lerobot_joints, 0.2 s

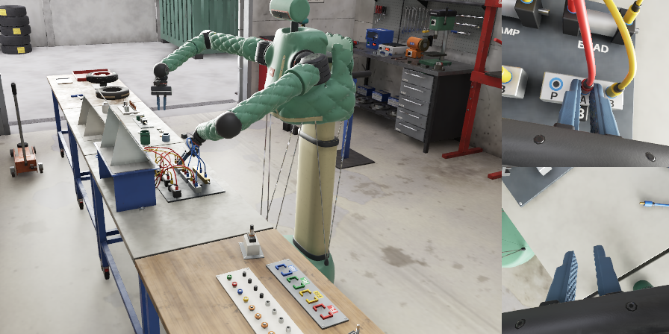R joints 100 77 -112 118 95 -61 -31, 656 -413 1095, 12 31 -94, 93 -36 0, 21. L joints 72 16 -113 109 22 -80 109, 654 -122 874, 64 -4 -76, -6 -100 1, 12. Torso joints 847. Base. Camera 1395 2230 1866, -41 -83 -38, -90 43 2
{"right_j1.pos": 99.8, "right_j2.pos": 76.9, "right_j3.pos": -112.4, "right_j4.pos": 117.7, "right_j5.pos": 95.5, "right_j6.pos": -60.6, "right_j7.pos": -31.4, "right_grip.pos": 19, "left_j1.pos": 71.7, "left_j2.pos": 15.7, "left_j3.pos": -112.7, "left_j4.pos": 108.6, "left_j5.pos": 22.0, "left_j6.pos": -80.1, "left_j7.pos": 108.5, "left_grip.pos": 11, "t1.pos": 847.2, "forward.pos": 0.0, "left.pos": 0.0, "turn_left.pos": 0.0}

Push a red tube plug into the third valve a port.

{"right_j1.pos": 99.8, "right_j2.pos": 76.8, "right_j3.pos": -112.5, "right_j4.pos": 117.7, "right_j5.pos": 95.4, "right_j6.pos": -60.5, "right_j7.pos": -31.4, "right_grip.pos": 19, "left_j1.pos": 71.8, "left_j2.pos": 15.7, "left_j3.pos": -112.6, "left_j4.pos": 108.7, "left_j5.pos": 22.1, "left_j6.pos": -80.2, "left_j7.pos": 108.5, "left_grip.pos": 0, "t1.pos": 847.9, "forward.pos": -0.1, "left.pos": 0.1, "turn_left.pos": 0.0}
